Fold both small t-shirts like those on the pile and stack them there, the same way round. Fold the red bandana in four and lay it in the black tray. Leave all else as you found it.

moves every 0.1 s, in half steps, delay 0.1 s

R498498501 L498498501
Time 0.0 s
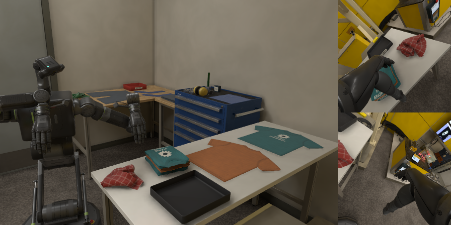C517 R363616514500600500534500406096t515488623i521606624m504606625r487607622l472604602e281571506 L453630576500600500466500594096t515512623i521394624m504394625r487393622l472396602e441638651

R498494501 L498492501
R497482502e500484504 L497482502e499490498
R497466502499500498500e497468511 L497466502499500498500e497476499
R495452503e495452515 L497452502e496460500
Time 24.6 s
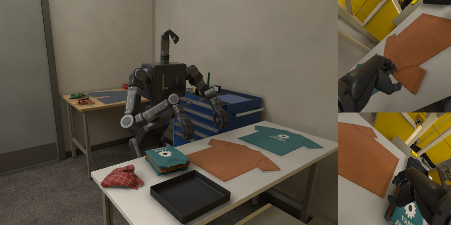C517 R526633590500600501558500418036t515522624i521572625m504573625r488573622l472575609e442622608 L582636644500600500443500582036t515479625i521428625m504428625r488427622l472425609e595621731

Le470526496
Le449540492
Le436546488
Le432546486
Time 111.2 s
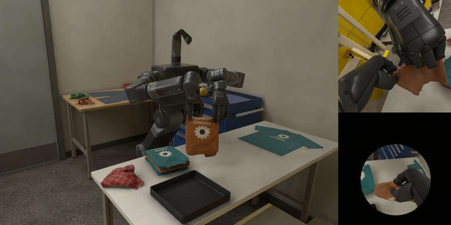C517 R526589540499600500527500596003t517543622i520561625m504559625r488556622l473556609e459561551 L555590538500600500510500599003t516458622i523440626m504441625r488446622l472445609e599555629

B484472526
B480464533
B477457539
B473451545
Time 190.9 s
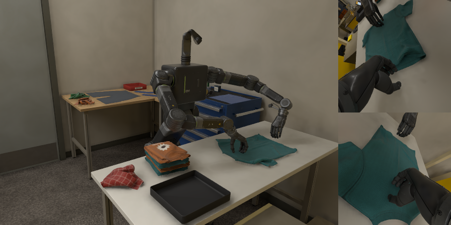C517 R606661603501600500596499528032t515523624i521570626m504570625r487571622l473573609e508603573 L686654656513598511573483566031t515476624i521430625m504430625r487429622l472427610e654574719

Rm501501500 L498480501
hold
hold
Ri500500501m500501500
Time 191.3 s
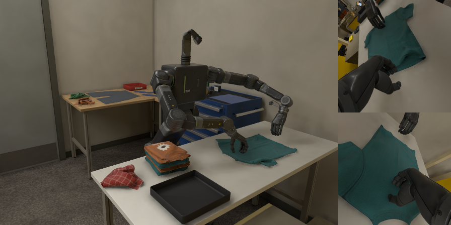C517 R605661603500600500596500528032t515523624i521571625m505571625r487571622l473573609e508603573 L686651656513598511573483566031t515476624i521430625m504430625r487429622l472427610e654573720

hold
R493504500 L494496497500498500500
R487504494 L485492495498494501500e501490506
R482504489 L478488490498492501500
R478504485i500499500m499500500 L475484489497488502500
R475502484t500498500 L471484486497488502500t500501500m500499500
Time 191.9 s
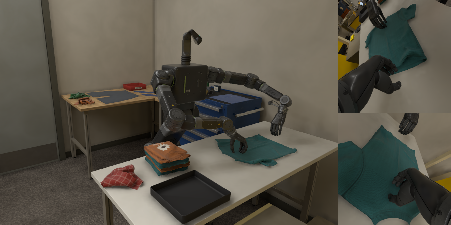C517 R604661602501600500596499528032t516524624i521571626m504571625r487571622l473573609e506602572 L683649655512599511570484569031t515476624i521430625m504430625r487429622l472427610e653572722

R474502483i500499499 L471486486497486502500
R474502483 L470486485497486502500
R474502483m500499500 L468486484497486502500
R473502481t499498500 L465484483495484503500r500499500l500499500
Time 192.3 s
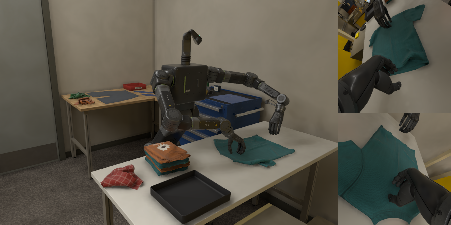C517 R600661599501600500596499528032t516524624i521570625m504571625r487571622l473573609e501602570 L678647652510599510564486576033t515477624i521430625m504429625r487429622l472427610e653570725

R470502480t499502500r500496500l500496500 L463486484495484503500
R469502478t500508499i500497500m500498500r500495500 L463486484496482505500
R469502478t500512497i500494499m501497499 L463486484498482504500
R469502478t500509498r500498500l500498500 L462488482495482503500i500499500
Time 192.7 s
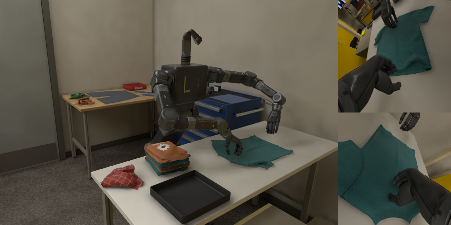C517 R595661595501600500596499528025t516529623i521569625m504570625r487567622l472569609e496601569 L671645649506599508555490583033t515477624i521430625m504429625r487428622l472427610e652569729

R468502477t500503500m500498500r500498500l500497500 L460490482495482503500
R468500477t500497502i500500501r500498500 L461492483495482503500
R468500477t499495502r500498500l500498500 L460494482497482502500
R468500477m500499501r500498500l500498500 L460496482497480502500t500501500
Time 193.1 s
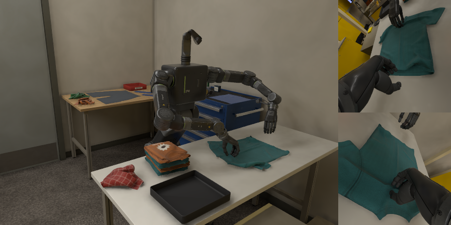C517 R590661591501600500596499528017t516534623i521565624m504567624r487565622l472566609e491600567 L664643646503600506545493589033t515477624i521429625m504429625r487428622l472427610e651569731

R467502475r500497500l500497500 L458496483497480502500
R465502476e473486493 L458498483498480501500
R465502476m500499500 L458498483497480499500
R465502476t500498501r500499500 L458498483497480499500
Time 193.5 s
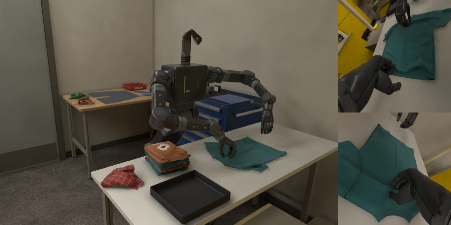C517 R583661586501600500596499528020t515532624i521566625m504566625r487561622l472563609e484597566 L655643642502600504531495595034t514478624i521429625m504429625r487428622l472427610e650568733

R467502475 L458498483498480501500
R467502475l500499500 L458500483498480501500m500499500r500499500l500499500
R468502477i500499500m500499500r500499500 L461500483498480501500
R468502477 L461498483497480499500
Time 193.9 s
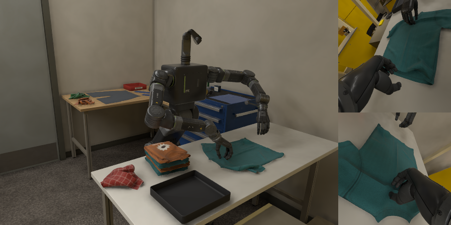C517 R577661581501600500596499528020t515531624i521566625m504566625r488561622l472563609e478596565 L647643638501600503518497598034t514478624i521429625m504428625r487428622l472426610e650568733

R468502477 L461498483497480499500
R469502478m500499500 L461498483498480501500
R470502480l500499500 L463500484498482501500e504504484
R470502480 L464500486500482500500t501501500i500499500
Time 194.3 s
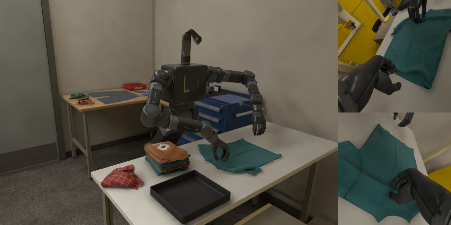C517 R573661578501600500596500528019t515531624i521565625m504565625r488560622l472562609e474594565 L641643636501600502506498600034t514478624i521429625m504428625r487427622l472426610e651569732

R472502479r500499500 L464500486499482498500
R473502481 L465500488500484500500t500501500
R473502481 L468500488498484501500
R477502483 L471500489498486501500
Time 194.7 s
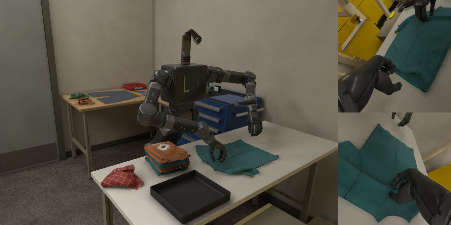C517 R567661573501600500596499528019t515531624i521565625m504565625r488559622l472561609e469593565 L633644633500600501493499600036t515478624i521428625m504428625r487427622l472426610e652572728

R478502485 L473502490498486501500
R479504487 L476500491500488500500
R480504486 L476500491500488500500
R484502488 L482500492499492498500
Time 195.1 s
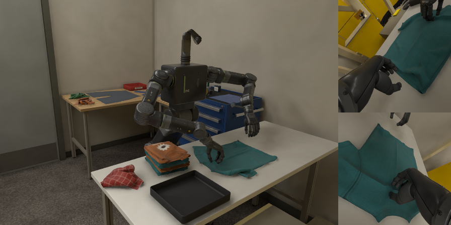C517 R564661571501600500596499528019t515531624i521565625m504565625r488559622l472561609e466592565 L629644631500600501485499599036t515479624i521428625m504428625r487427622l472426610e652574726

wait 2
L498498501
hold
R498500501m500499500 L500498500
R500484500501504502500 L502498492500498500500
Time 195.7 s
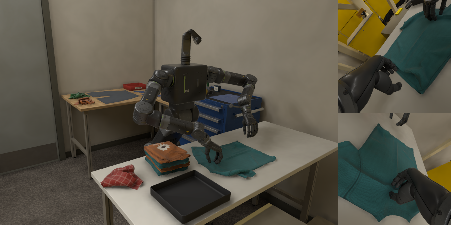C517 R562661569501600500596500528019t515531624i521565625m504565625r488559622l472561609e465591565 L626644630501600500481500598036t515479624i521428625m504428625r487427622l472426610e652575724

R503468498501506502500 L504498484500496500500
R507456496500510500500i500499500 L506498478500496500500
R509460495499512498500t500494500i500504500m500505500r500507500l501508500 L509500476500496500500
R510472494500514500500t500493500i500506500m500506500e501486495 L508500474500494500500
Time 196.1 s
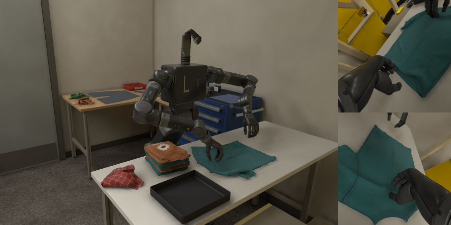C517 R563655569500600500597500523020t515530624i521565625m504564625r488559622l472562609e464589565 L628644627500600500479500598036t515479624i521428625m504428625r487427622l472426610e653577721

R511486491500516500500i500505500r500508500l501508500e506492494 L509500472500494500500
R514492488500518500500r500506500l499506500 L510500469500494500500
R514496488500520500500l499504500 L512500468500494500500
R517494486500522500500 L512498468500494500500
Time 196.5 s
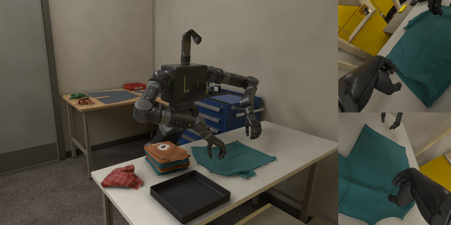C517 R565653567500600500599500511032t515523624i521570625m504570625r487569622l473572609e466588564 L630645621500600501475500597036t515479624i521428625m504428625r487427622l472426610e653579715

R518496483500522500500r500501500 L512500468499494498500e503502468
R520494479500522500500 L513502467499494498500
R524494477500524500500 L512502465500492500500
R525496474499524498500 L515502462500492500500
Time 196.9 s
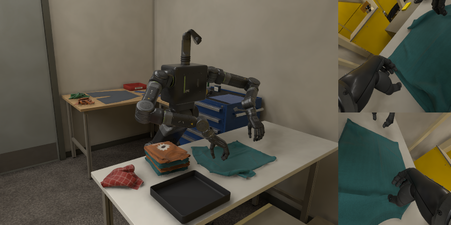C517 R569652563500600500600500496032t515523624i521570625m504570625r487571622l472573609e469589564 L633645614500600500471500596036t515479624i521428625m504428625r487427622l472426610e654580709

R525496474499524498500 L515502462500490500500
R525496472500524500500 L517502461497490499500
R527496471500526500500 L518502460497490499500
R528494468500526500500 L520502459500490500500
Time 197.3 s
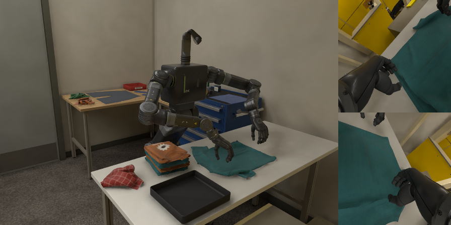C517 R575652557500600501598500479032t515523624i521570625m504570625r487571622l472573609e474591564 L636646606500600500464500593036t515479624i521428625m504428625r487427622l472426610e653582702

R528496468500526500500 L522502458500490500500
R529496467498526501500 L522502458500490500500
R529496467497526499500 L522504458499490498500
R531494466497526499500 L522504458499490498500e494502457
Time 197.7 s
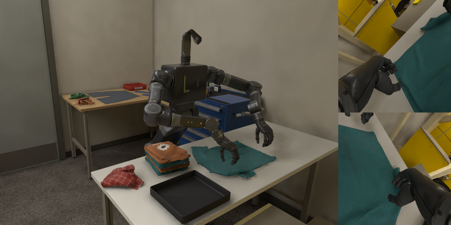C517 R581651551500600501592500462032t515523624i521570625m504570625r487571622l472573609e481593564 L641647598500600500458500591036t515479624i521428625m504428625r487427622l472426610e652584694

R529496467500526500500 L521504460499490498500
R529496467500526500500 L520504463500490500500
R528498468500524500500 L518506467500490500500
R527498471499524498500e540498502 L517508469500490500500
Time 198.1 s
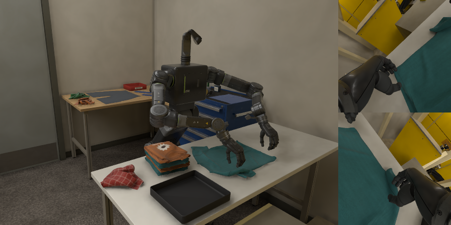C517 R587651544500600501584501446032t515523624i521570625m504570625r487571622l472573609e489595565 L645649589500600500452500588036t515479624i521428625m504428625r487427622l472426610e650584686

R525496472497524499500 L515508473499490498500
R524496473498524501500 L510510478499490498500
R523496475500524500500 L508510482499490498500
R522498478500522500500 L507514484500492500500
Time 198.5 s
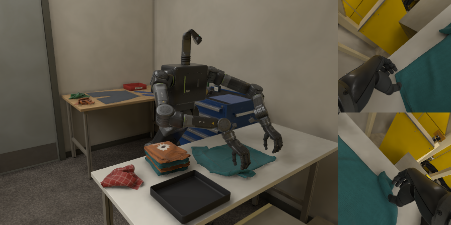C517 R592651538500600500574501433032t515523624i521570625m504570625r487571622l472573609e497594565 L648651584500600500446500584036t515479624i521428625m504428625r487427622l472426610e648586681

R520500479499520498500 L506518487500492500500
R519508480497518499500 L502524492500494500500
R517518481500518500500 L501528495500494500500
R514530488500514500500 L499528498
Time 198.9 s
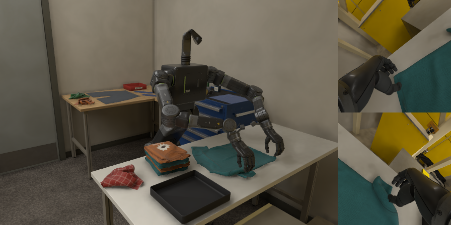C517 R597652533500600500564500423032t515523624i521570625m504570625r487571622l472573609e504595567 L649655581500600500442500581036t515479624i521428625m504428625r487427622l472426610e646589678

R509540492500512500500 L498526501
R502542496 L499522503
R498538501 L498518501
R497522502 L498512501
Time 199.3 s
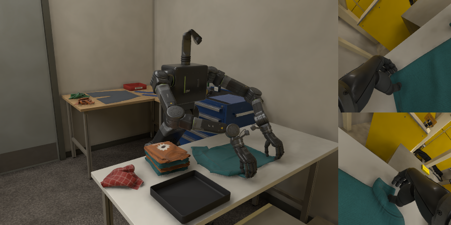C517 R599659532500600501559501419032t515523624i521570625m504570625r487571622l472573609e508598570 L650660581500600501441499581036t515479624i521428625m504428625r487427622l472426610e645591678

hold
hold
R498506501 Lt501500501
hold
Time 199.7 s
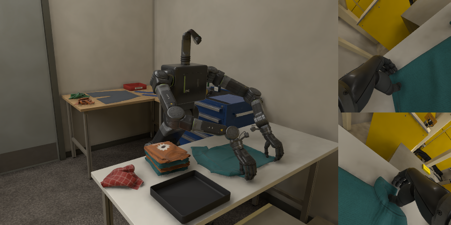C517 R599661532500600500559500419031t515524624i521570625m504570625r487571622l472573609e508599571 L649661581500600500441500581036t514479624i521428625m504428625r487427622l472426610e645592677

hold
Rt501501500r500496500l500496500 L498502504t501497500i500501500m500501500r500504500l500504500
Rt501506499i500497499m500498499r500495500l500494500 L497502506499500498500t502490498i500505499m500503499r500506500l500506500
R497504502t501504500i500496500m500496500r500497500l500497500 L495502507t502484496i500508498m500504499
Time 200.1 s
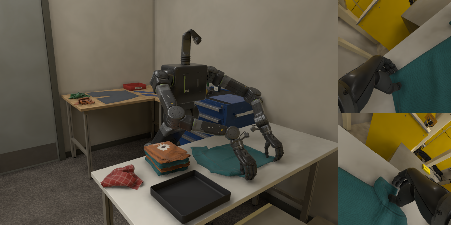C517 R599661532500600501559501419030t515525624i521570625m504570625r487568622l472570609e508599571 L649661581500600500441500581032t515476624i521429625m504429625r487431622l472429610e645592677

Ri500499500m500499500r500498500l500498500 L495502507t502483496i500509498m500505499r500503500l500503500
R495502503t500499501i500501501m500500501r500498500l500498500 L495500507r500502500l500502500
Rt500503500i500496500m500496500r500496500l500496500 Lt500494499i499504500m500503500r500503500l500503500
Ri500496500r500497500 L496498505t500496499i499504500m500504500r500504500l500503500
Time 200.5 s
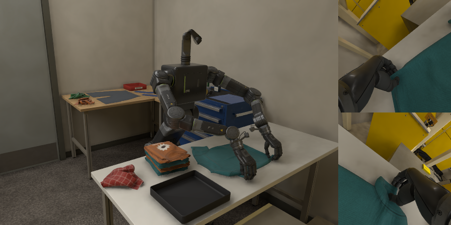C517 R599661532500600500559500419026t515527624i521568625m504568625r487565622l472567609e508599571 L649662583500600500441500581010t516461621i521438623m504434624r487434622l472433610e645592678

R495504503t500504500i500495500m500495500r500496500l500496500 L494498506t500496499i500504500l500503500
Ri500496500m500496500 L494498506t500496499i500504499m501504499r500503500l500503500
R495504503t500504500i500495500m500495500r500497500l500497500 L496498505t500496499i500504499r500503500l501503500
Rt500504500i500496500r500498500 L496498505t500496499m500503500r500503500l501503500
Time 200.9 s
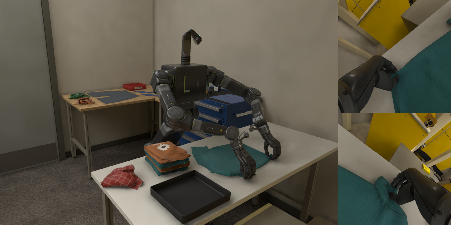C517 R598661532500600500559500419017t515530624i521562625m504562625r487561622l472563609e508599571 L648662583501600500441500581003t516457620i521441623m504438624r487438622l472437610e645592679

Rt500504500i500495500m500496500r500496500l500497500 L496498505
R497504502t500504500m500497500r500497500 L494498506t500496499i500504499m500502500r500502500l500502500
R495504503t500505500 L494498506t500495499m500502500
Rt501503499i500498499r500497500l501496500 Li500505499r500502500l500502500
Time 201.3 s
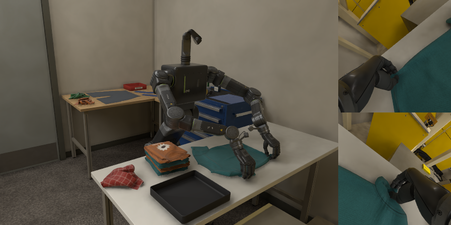C517 R598661532500600500559500419009t515533624i521557625m504557625r487557622l472560609e507599571 L647662584500600500441500581001t516457621i521441624m504440624r487441622l473439610e645592680

Rt501509497i499494498m500497499r500494500l500493500 Lt500495498m500503499
Rt502515495i499491497m500495498r500494500 Lt500494498i500506499m500503499r500502500l500502500
Rt502515495
Li500506498
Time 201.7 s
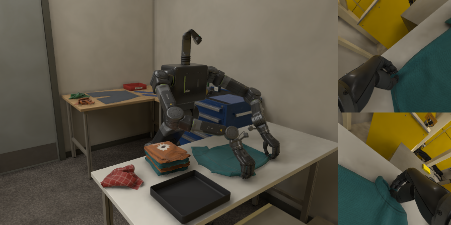C517 R598661532500600500559500419000t515539623i521554625m504554624r487551622l472553609e507599571 L647662585500600500441500581000t516457621i521442624m504441624r487444622l473442610e646592680

Ri500492497 Lt500493497i500507498m500503499r500501500l500501500
Rm500497499
Rr500499500l501499500
Lr500501500
Rt501513496
hold
Ri499491497 Ll500501500
Rm501496499r500499500l500499500
hold
R498502501t502513495i499490497
Rm500496498r500499500l500499500
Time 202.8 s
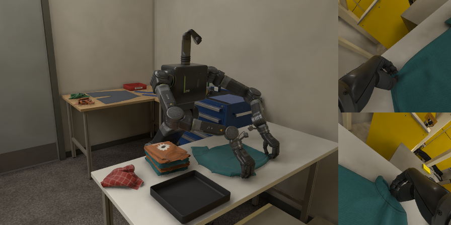C517 R598661532500600500559500419000t515540623i522554626m504553625r487548622l473550609e507599571 L647662585500600500441500581000t517457621i521442625m504442624r487445622l472444610e646592680

Rt502514495
R501500497497500499500i498490496m500496498 L498498501
R503496494496500498500 L498494501
R506494490496500498500l500499500 L498492501497500499500e504490500
R508490486495500496500 L498490501e504492502
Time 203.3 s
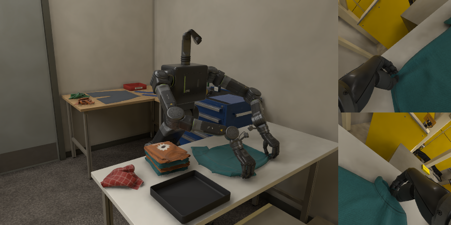C517 R599661531501600499559498419000t515540623i521554626m504553625r487548622l473550610e508599571 L647661585500600500441501581000t517457621i521442625m504442624r487445622l472444610e646592680

R508486486495500496500 L498490501496500498500m500503500
R509482488495500496500 L498488501
R507480489495500496500 L498488501t500492497
R506480490494500497500 L498488501499500498500i499507498r500501500
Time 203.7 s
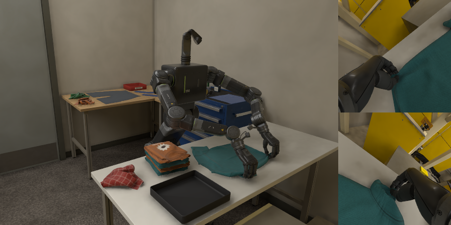C517 R601658528504600496559494419000t515540623i521554626m504553625r487548622l473549609e509598571 L647660585501600498441502581000t516457621i521442625m504443625r487445622l472444610e646591681

R505478488494500497500 L498488501t500491497m501503498
R504476491495500496500 L497488502496500498500l500501500
R505476493495500496500 L498490504i500508497
R503476494495500496500 L498492504m500503499
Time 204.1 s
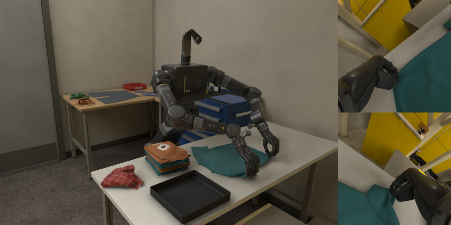C517 R603654526506599492558490419000t515540623i521554626m504553625r487548622l473549609e509597570 L647658585503600496441505581000t516457622i521442625m505443624r487446622l472444610e647591682

R502476496e500488493 L497492502
R501478497496500498500 L497490502
R499480498 L497492502499500498500
R499482498496500498500 L497492502
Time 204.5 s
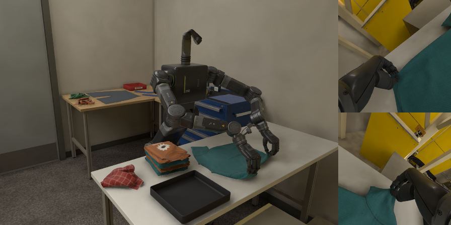C517 R603651525508599489558487420000t515540623i521554626m504553625r487548622l473549609e508595569 L647656585503600496441505581000t517457622i521442625m504443625r487446622l472445610e647590683

R500486500
hold
hold
hold
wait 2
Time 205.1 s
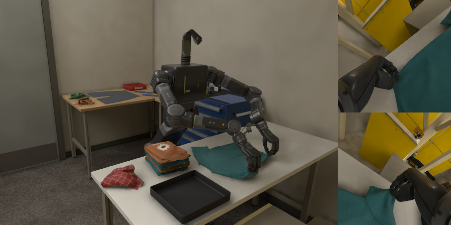C517 R604649525508599489558486420000t515540623i521554626m504553625r487548622l473549609e508595569 L647656585503600496441505581000t517457622i521442625m504443625r487446622l472445610e647590683

R492488507 L497496502
R487480514 L498494504497500499500
R485474518499500498500 L496492505496500498500
R484472521 L496492505495500496500
R482470522497500499500 L496492505495500496500
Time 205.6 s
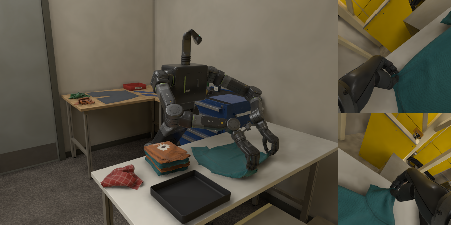C517 R602646528509599488558485420000t515540623i521554626m504553625r487548622l473549609e504595567 L646656586504600494441507581000t517457622i521442625m504443625r487446622l472445610e648591684

R480472525497500499500 L497492506495500496500
R479474528 L494492506495500496500
R477474529499500498500 L492492507495500496500
R476474530498500497500e472494491 L492492507496500498500
